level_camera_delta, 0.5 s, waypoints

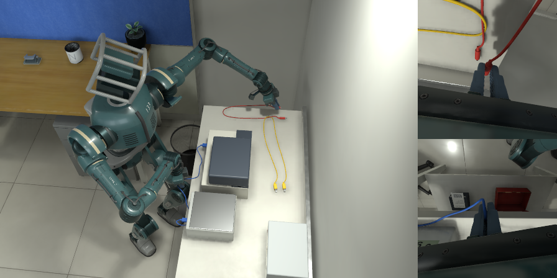R -195 1656 1022, 11 99 0, -13 1 99, 3. L 285 1608 1453, 46 89 -4, 12 -2 99, 11. Base. Camera 1680, -3 79 61, 100 4 0

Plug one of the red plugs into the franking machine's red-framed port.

R476509495499495513530 L454478481501509505489 B500500500
